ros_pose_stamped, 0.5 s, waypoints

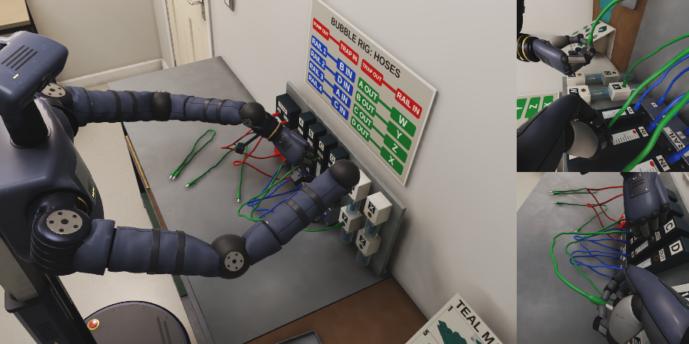R 638 -186 219, -22 -20 -95, 26 93 -26, 0, tips 18 35 106, 19 55 108, 7 45 63, -10 43 56, -22 42 51. L 717 -2 234, 73 5 -68, -7 100 0, 0, tips 16 -38 124, 17 -54 126, 6 -44 69, -10 -40 61, -21 -40 55. Base. Camera 230 -844 1157, 26 66 -71, 93 -36 0
right_pose: {position: {x: 0.6379, y: -0.1862, z: 0.2190}, orientation: {x: -0.146, y: -0.977, z: 0.119, w: 0.096}}
right_gripper: {position: 0.0000}
right_thumb: {thumb_x: 0.0179, thumb_y: 0.0355, thumb_z: 0.1062}
right_index: {index_x: 0.0187, index_y: 0.0551, index_z: 0.1080}
right_middle: {middle_x: 0.0066, middle_y: 0.0448, middle_z: 0.0628}
right_ring: {ring_x: -0.0100, ring_y: 0.0427, ring_z: 0.0558}
right_little: {little_x: -0.0216, little_y: 0.0415, little_z: 0.0506}
left_pose: {position: {x: 0.7169, y: -0.0018, z: 0.2342}, orientation: {x: -0.032, y: 0.917, z: 0.014, w: 0.398}}
left_gripper: {position: 0.0000}
left_thumb: {thumb_x: 0.0157, thumb_y: -0.0383, thumb_z: 0.1240}
left_index: {index_x: 0.0168, index_y: -0.0536, index_z: 0.1257}
left_middle: {middle_x: 0.0065, middle_y: -0.0440, middle_z: 0.0686}
left_ring: {ring_x: -0.0097, ring_y: -0.0400, ring_z: 0.0609}
left_little: {little_x: -0.0209, little_y: -0.0396, little_z: 0.0552}
base: {forward: 0.0000, left: 0.0000, turn_left: 0.000}

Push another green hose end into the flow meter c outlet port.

right_pose: {position: {x: 0.6395, y: -0.1861, z: 0.2178}, orientation: {x: -0.148, y: -0.977, z: 0.119, w: 0.094}}
right_gripper: {position: 0.0005}
right_thumb: {thumb_x: 0.0182, thumb_y: 0.0504, thumb_z: 0.0983}
right_index: {index_x: 0.0222, index_y: 0.0401, index_z: 0.0972}
right_middle: {middle_x: 0.0065, middle_y: 0.0448, middle_z: 0.0627}
right_ring: {ring_x: -0.0102, ring_y: 0.0434, ring_z: 0.0558}
right_little: {little_x: -0.0211, little_y: 0.0415, little_z: 0.0506}
left_pose: {position: {x: 0.7237, y: 0.0008, z: 0.2344}, orientation: {x: -0.032, y: 0.916, z: 0.014, w: 0.399}}
left_thumb: {thumb_x: 0.0207, thumb_y: -0.0773, thumb_z: 0.1020}
left_index: {index_x: 0.0250, index_y: -0.0141, index_z: 0.0998}
left_middle: {middle_x: 0.0065, middle_y: -0.0451, middle_z: 0.0627}
left_ring: {ring_x: -0.0097, ring_y: -0.0404, ring_z: 0.0572}
left_little: {little_x: -0.0212, little_y: -0.0406, little_z: 0.0518}
